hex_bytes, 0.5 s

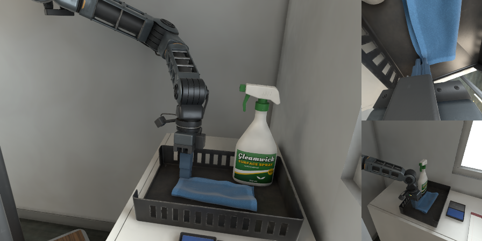R 20 388 608, -4 99 -15, -29 -15 -94, 5. Camera 410, 1 36 93, 100 -2 0

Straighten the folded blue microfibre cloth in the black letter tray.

7FF833804800800800E67
